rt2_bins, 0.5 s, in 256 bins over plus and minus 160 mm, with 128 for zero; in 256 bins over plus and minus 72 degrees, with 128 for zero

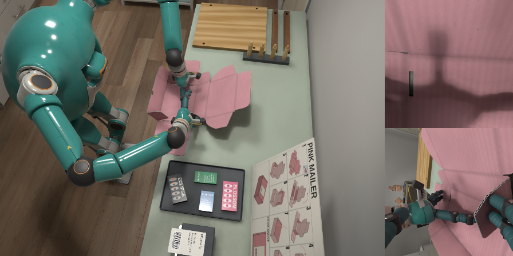R 551 -86 117, 9 89 -46, 19 -46 -86, 101, tips 0 -59 145, 12 59 147, -12 59 147. L 507 62 -2, 18 2 -98, 2 -100 -2, 126, tips 0 102 125, 12 -102 129, -12 -103 128. Base. Camera 692 -752 1095, -11 50 -86, 99 16 -3

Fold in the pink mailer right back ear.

0 143 169 104 128 140 128 52 128 128 128 128 128 128 128 128 127 128 128 128 128 128 128 0 128 128 128 128 128 128 128 128 128 128 128 128
